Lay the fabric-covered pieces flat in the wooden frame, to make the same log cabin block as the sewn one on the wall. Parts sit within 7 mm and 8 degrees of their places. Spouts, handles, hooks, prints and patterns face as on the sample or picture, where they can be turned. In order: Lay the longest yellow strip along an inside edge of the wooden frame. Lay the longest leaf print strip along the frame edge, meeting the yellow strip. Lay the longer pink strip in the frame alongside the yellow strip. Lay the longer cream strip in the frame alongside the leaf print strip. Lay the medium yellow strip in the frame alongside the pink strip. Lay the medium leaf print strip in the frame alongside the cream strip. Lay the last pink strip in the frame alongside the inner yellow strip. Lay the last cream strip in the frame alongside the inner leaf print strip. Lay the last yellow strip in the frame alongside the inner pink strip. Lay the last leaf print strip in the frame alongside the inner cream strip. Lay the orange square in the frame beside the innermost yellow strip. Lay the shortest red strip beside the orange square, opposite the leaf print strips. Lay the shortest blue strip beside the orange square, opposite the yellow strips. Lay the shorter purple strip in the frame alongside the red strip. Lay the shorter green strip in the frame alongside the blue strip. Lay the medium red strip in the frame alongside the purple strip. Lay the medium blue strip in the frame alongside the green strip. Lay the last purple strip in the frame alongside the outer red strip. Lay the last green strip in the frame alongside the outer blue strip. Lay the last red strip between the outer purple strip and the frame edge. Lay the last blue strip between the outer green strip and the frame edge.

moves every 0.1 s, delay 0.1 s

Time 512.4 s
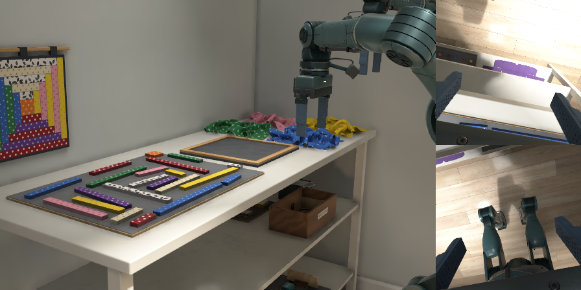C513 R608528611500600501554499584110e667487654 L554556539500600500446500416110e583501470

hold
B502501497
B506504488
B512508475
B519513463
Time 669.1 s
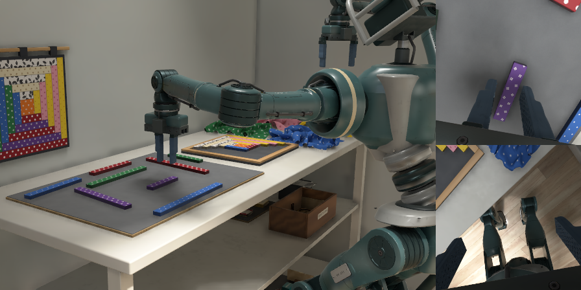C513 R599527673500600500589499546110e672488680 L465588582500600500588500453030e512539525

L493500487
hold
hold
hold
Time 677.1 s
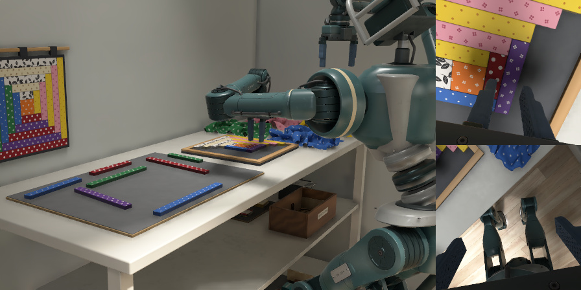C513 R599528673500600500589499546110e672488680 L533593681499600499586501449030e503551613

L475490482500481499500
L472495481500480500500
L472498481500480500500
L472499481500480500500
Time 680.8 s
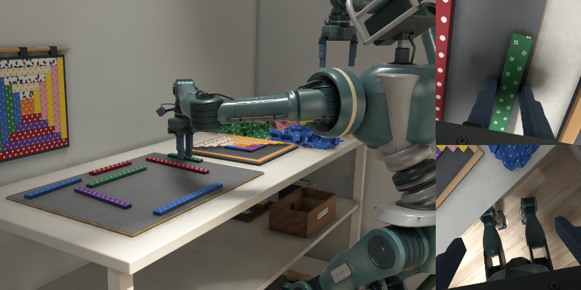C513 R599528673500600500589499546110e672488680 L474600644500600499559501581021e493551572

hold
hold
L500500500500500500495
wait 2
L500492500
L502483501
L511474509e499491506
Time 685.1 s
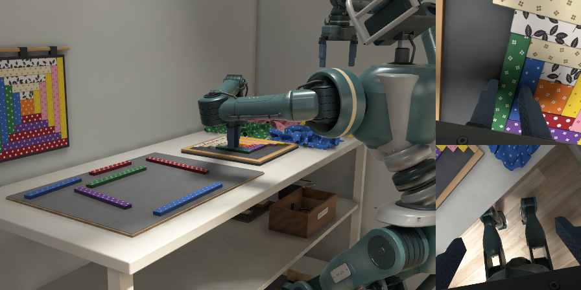C513 R599528673500600500589499546110e672488680 L514599675499600499554501584026e498554602

L498482498500501500500
L490474490500506500500
L480473480500511500500
L469480469501516500500
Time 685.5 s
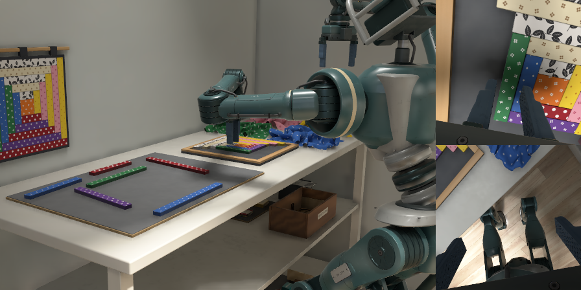C513 R599528673500600500589499546110e672488680 L513592673499600499557501582030e498551601

L462490462500519500500e491491458
L459497459500520500500
L459499459500520500500
L459500459500520500500
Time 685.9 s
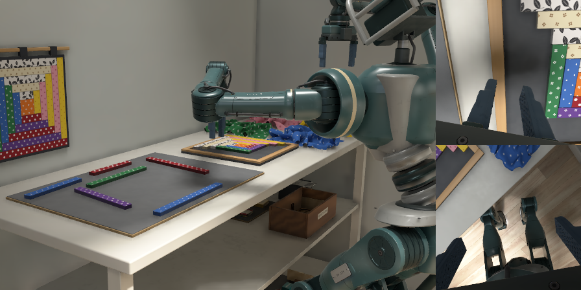C513 R599528673500600500589499546110e672488680 L495587657500600499578501563030e493547582

L458500458500520501500
L458500458500520501500
L459500459500520500500
L459500459500520500500
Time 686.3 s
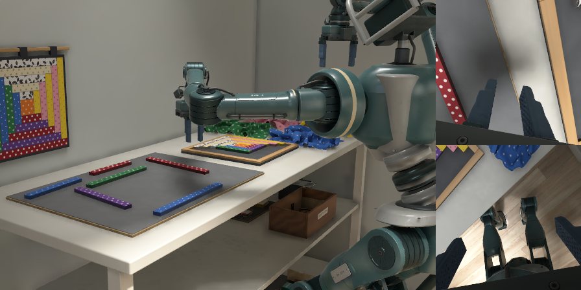C513 R599528673500600500589500546110e672488680 L480587643499600500591501542030e493547570

L458500459500520500500
L458500459500521501500
L459500459500521501500
L459500459500520501500
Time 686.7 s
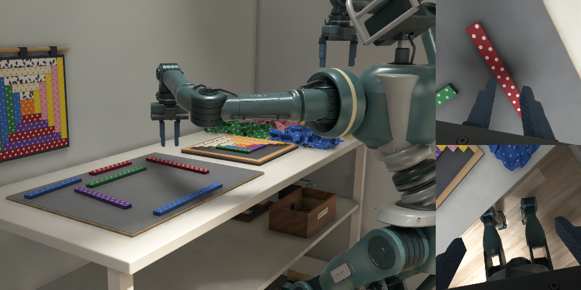C513 R599528673500600500589500546110e672488680 L462587626500600500599500515030e495546560

L461500461500519500500
L468500468499515500500
L477500477499511500500
L488500489500507501500
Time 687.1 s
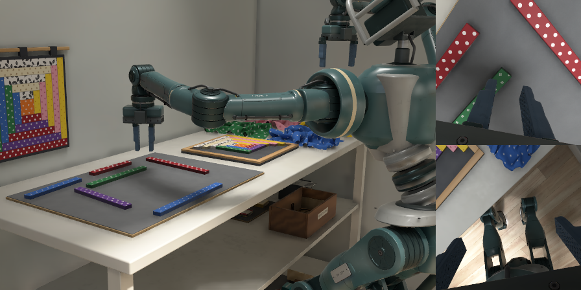C513 R599527673500600500589499546110e672488680 L446587611501600500599499489030e496545556

L496500497500503501500
L500500500
hold
hold
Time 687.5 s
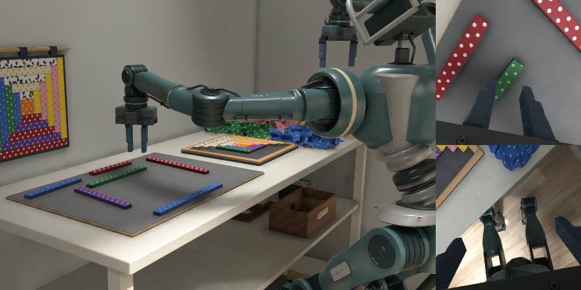C513 R599528673500600500589499546110e672488680 L442587608500600500599500483030e496545556

B498503497
B494507493
B489512488
B485517483
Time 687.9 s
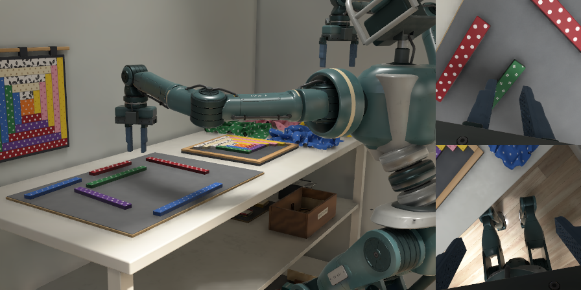C513 R599528671500600500590499544110e672488679 L442587608500600499598500482030e495545556

B481522479
B477526474
B474530471
B472533467
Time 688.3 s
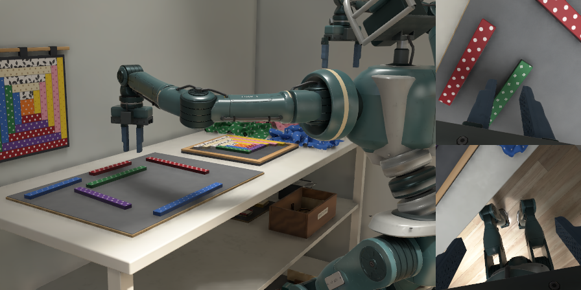C513 R599528661500600500592500538110e673488665 L439587609500600499597500475030e489545553

B470536465
B468538462
B467540461
B466540461
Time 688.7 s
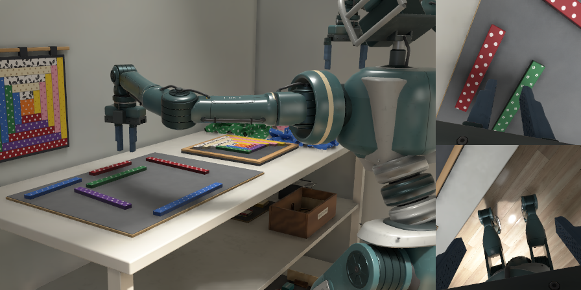C513 R599528646500600500596500529110e672488643 L433587610500600499594500466030e478545550

B466540461
B467540461
B468539462
B469536464
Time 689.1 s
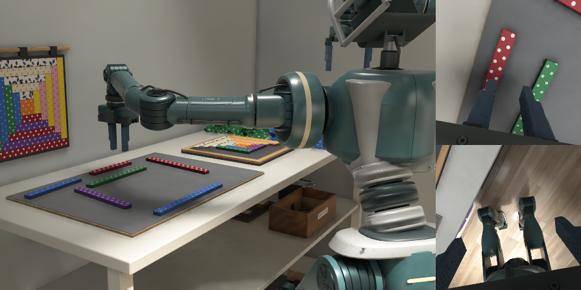C513 R596527629500600500598500518110e669488618 L428587612500600500589500455030e465545547

B471534466
B474531469
B477527473
B480522478
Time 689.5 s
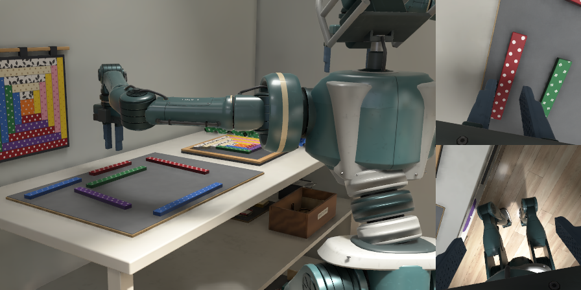C513 R593527615501600500600499508110e664488596 L423587615500600500585500447030e454545547

B484518482
B488514486
B493509491
hold
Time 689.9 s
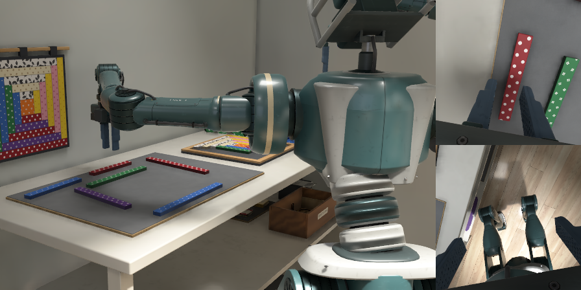C513 R590527608501600500600499503110e660488584 L421587616500600500582500443030e448545546

hold
hold
hold
hold
L500504498
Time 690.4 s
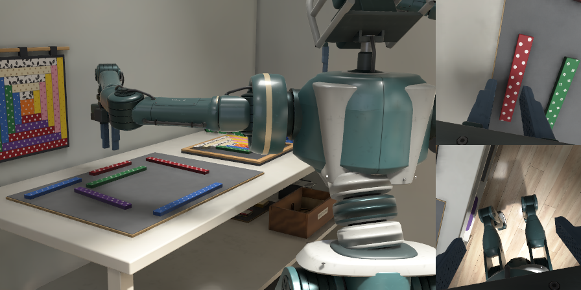C513 R590527608501600500600499503110e660488583 L421587616500600500582500442030e447545547

L501508496
L501514493500499500500
L502519491
L502522491500499501500
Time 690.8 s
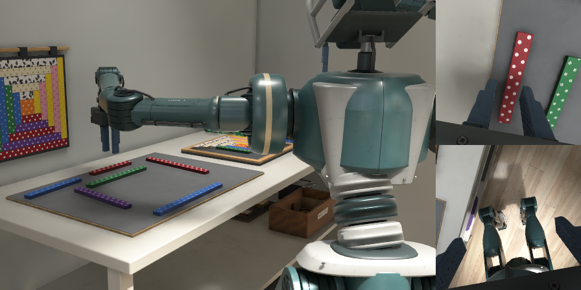C513 R590528608501600500600499503110e660488583 L421590615500600500582500443030e447546544

L501522492500499501500
L501517495
L500512498
hold
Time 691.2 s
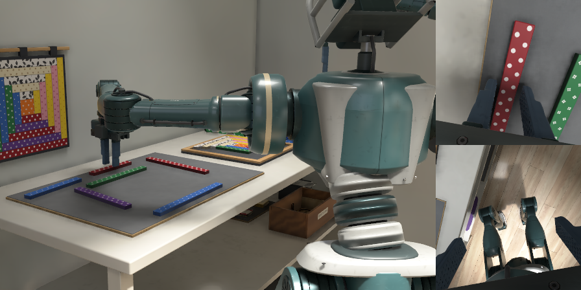C513 R590528608501600500600499503110e660488583 L422598611499600500583501444030e446546540

hold
hold
L500500500500500500487
hold
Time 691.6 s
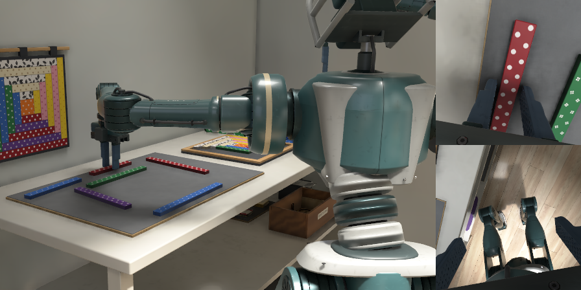C513 R590528608501600500600499503110e660488583 L422600611499600500583501444029e446546540

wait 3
L500500500500500500495
hold
hold
L500492500
L502482501
L513474507
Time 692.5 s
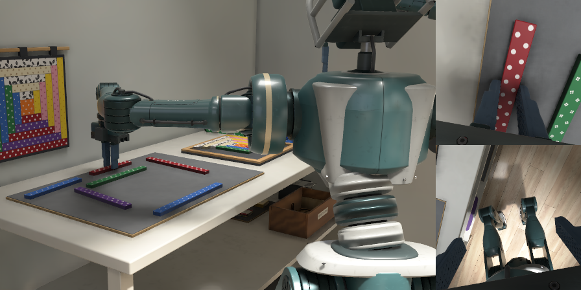C513 R590528608501600500600499503110e660488583 L422599611499600500583501444021e446546540

L526473514
L539481522
L548491526
L552497528499499499500
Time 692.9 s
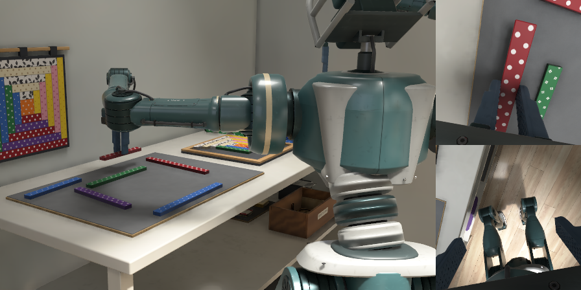C513 R590528608501600500600499503110e660488583 L431589616498600500583501444021e446546543

L552499528
L552500529
L552501529
L552501529e510501532
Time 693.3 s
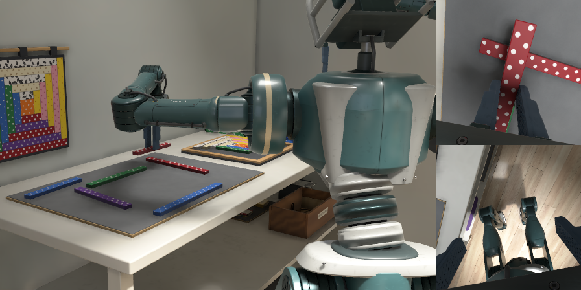C513 R590528608501600500600499503110e660488583 L453588627499600499583500445021e449548554

L552500528
L552499528
L552500529500499499500
L551501529
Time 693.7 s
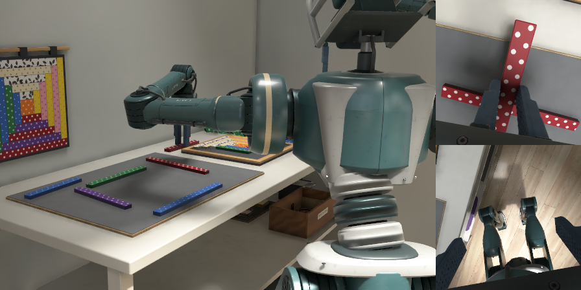C513 R590528608501600500600499503110e660488583 L478588640499600499583501445021e457549572

L552500529
L552500529
L552500529
L551500528
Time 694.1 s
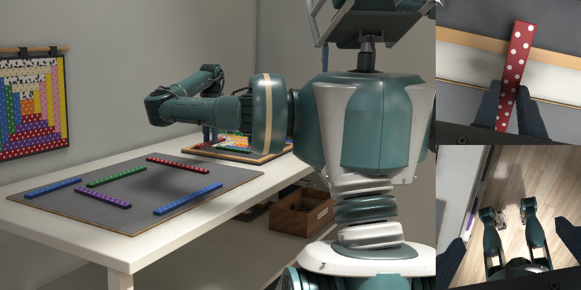C513 R590527608501600500600499503110e660488583 L498588650499600499584500445021e466550584

L551500528500499500500
L552500529
L552500529
L551500528
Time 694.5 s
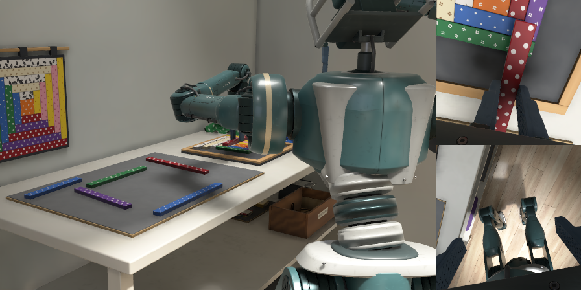C513 R590528608501600500600499503110e660488583 L519588661499600499584500446021e483549598

L548500527
L540500523
L529500516
L515500509
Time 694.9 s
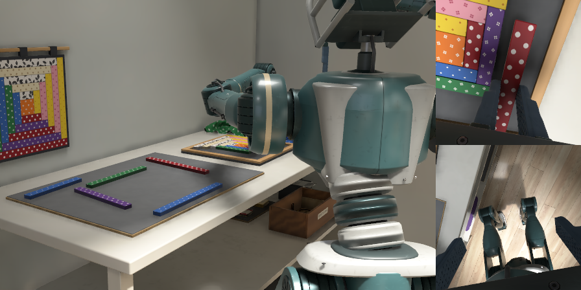C513 R590528608501600500600499503110e660488583 L539588671499600499584500446021e503546607

L505500503
hold
hold
L497504502
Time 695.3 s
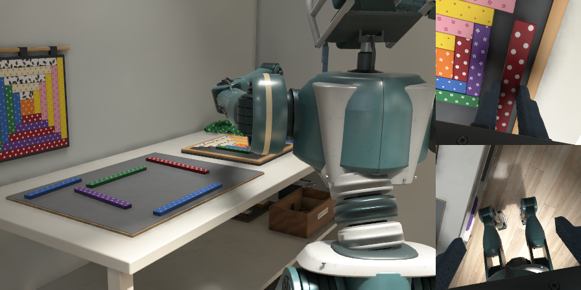C513 R590528608501600500600499503110e660488583 L544588673499600499584501446021e508545608

L494508504
L491514507
L490517508
L492515507
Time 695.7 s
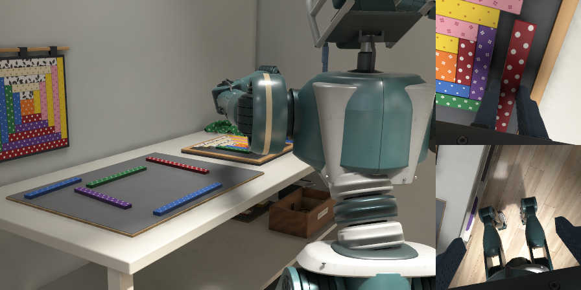C513 R590528608501600500600499503110e660488583 L541591674499600499584501446021e509547608

L495511504
L498508502
L499507501
L500505502
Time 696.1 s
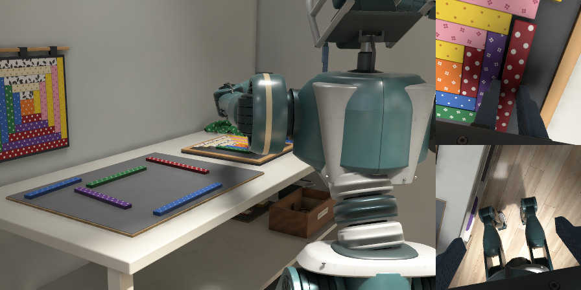C513 R590528608501600500600499503110e660488583 L539597677499600499584501446021e510549608

L500503503
L499502504
hold
hold
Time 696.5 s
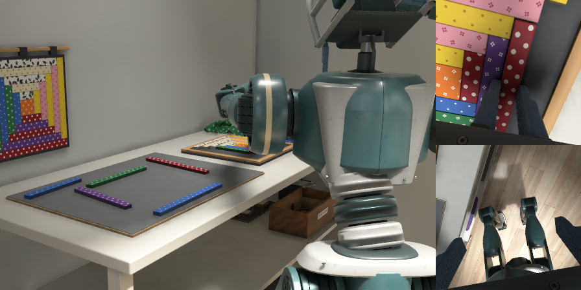C513 R590528608501600500600499503110e660488583 L539598678499600499584500446021e511549608

L499499501500499500510
L499499501500499500505
hold
hold
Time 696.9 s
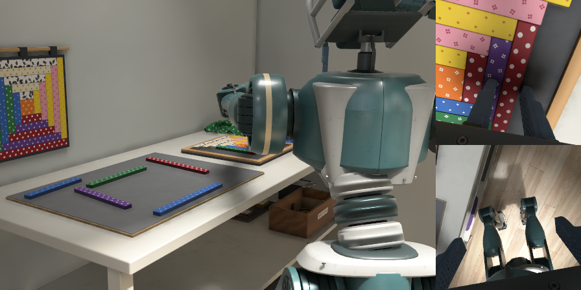C513 R590528608501600500600499503110e660488583 L539598678499600499585500447028e512549609

hold
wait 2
L500492500500500500504
L499483498
L490473491
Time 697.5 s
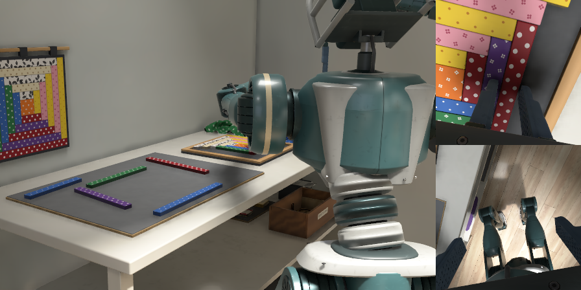C513 R590528608501600500600499503110e660488583 L539597678499600499585501447030e512548609

L479471482
L466478473
L459489465
L455497462
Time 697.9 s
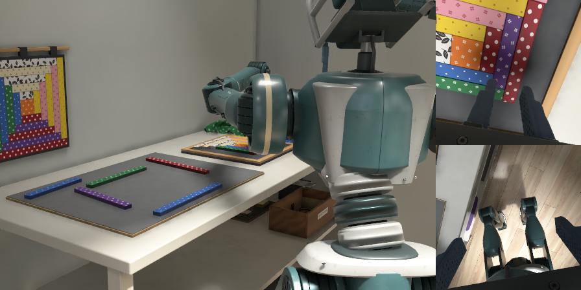C513 R590528608500600500600500503110e660488583 L531587672499600500585501447030e499545605

L454499461500499500500
L454501461
L454501461
L454501462
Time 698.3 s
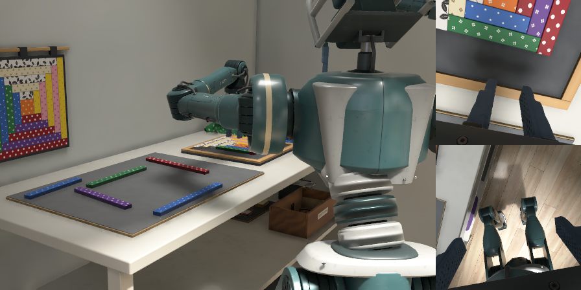C513 R590528608500600500600500503110e660488583 L509586655499600500585501448030e471548589

L455500462
L454500461
L455500461499499500500
L455501462
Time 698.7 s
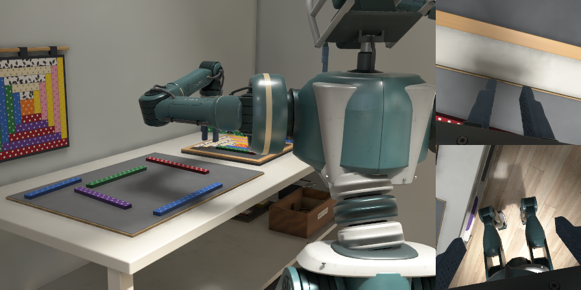C513 R590528608500600500600500503110e660488583 L492586642499600500585501447030e460549576

L455501462
L455500462
L455499463
L455500463
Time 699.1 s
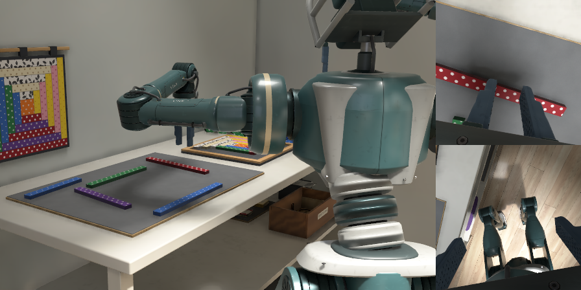C513 R590528608500600500600500503110e660488583 L473586626499600500586500448030e450548557

L455500462500499500500
L455500462
L455500463
L455500463
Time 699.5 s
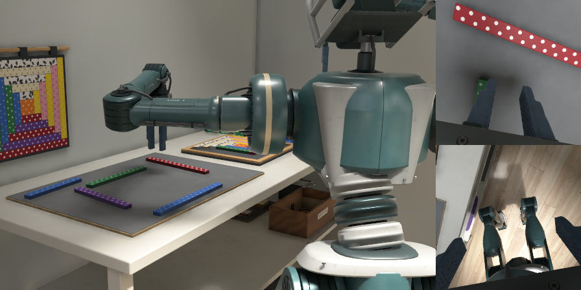C513 R590528608500600500600500503110e660488583 L453586611500600500586500449030e446544538

L455500462
L455500462500499501500
L455500463e505494471
L455500463e505497476
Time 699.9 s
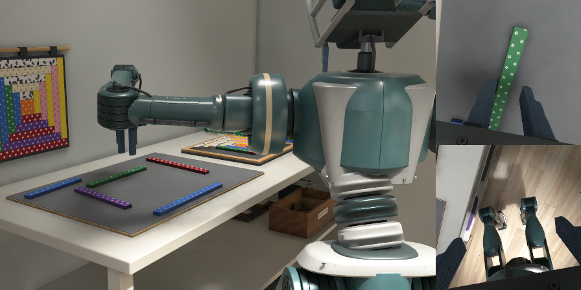C513 R590528608500600500600499503110e660488583 L434586596500600500586500449030e446540523

L454500463e504499482
L454500462
L455500462
L456500463500499501500
